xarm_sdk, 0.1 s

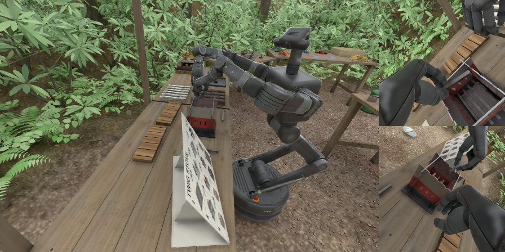R 538 -154 218, -1 0 -100, 8 100 0, 15, tips 15 32 125, 21 62 126, 5 61 125, -12 62 121, -28 64 109. L 550 47 235, 4 0 -100, -90 43 -4, 3, tips 15 -38 125, 23 -56 126, 7 -56 126, -10 -43 56, -22 -42 51. Base. Camera 653 953 644, -4 -83 -56, -100 3 4
right.set_servo_cartesian([538.4, -153.8, 218.1, -179.7, -0.3, 175.6])
right.set_gripper_position(131)
right.move_thumb(15.1, 31.8, 124.7)
right.move_index(21.0, 61.6, 125.6)
right.move_middle(4.5, 61.5, 125.3)
right.move_ring(-12.2, 62.1, 121.2)
right.move_little(-27.7, 64.3, 109.0)
left.set_servo_cartesian([550.2, 47.5, 234.5, -177.7, 0.9, -115.2])
left.set_gripper_position(26)
left.move_thumb(14.8, -37.9, 124.7)
left.move_index(23.3, -56.1, 125.5)
left.move_middle(6.9, -55.6, 125.7)
left.move_ring(-10.3, -43.0, 56.1)
left.move_little(-22.1, -42.1, 50.7)
base.move(0.0, 0.0, 0.0)

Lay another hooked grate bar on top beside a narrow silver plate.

right.set_servo_cartesian([538.2, -154.4, 218.0, -179.7, -0.3, 175.6])
right.move_thumb(15.2, 31.5, 124.6)
right.move_middle(5.0, 61.5, 125.3)
right.move_little(-27.8, 64.3, 108.9)
left.set_servo_cartesian([561.3, 23.4, 220.3, -177.3, 0.8, -104.7])
left.set_gripper_position(0)
left.move_thumb(15.8, -55.2, 118.6)
left.move_index(21.8, -48.2, 122.7)
left.move_middle(5.8, -45.7, 120.7)
left.move_ring(-10.4, -43.3, 56.0)
left.move_little(-21.7, -42.1, 50.6)
base.move(0.0, -0.1, 0.0)
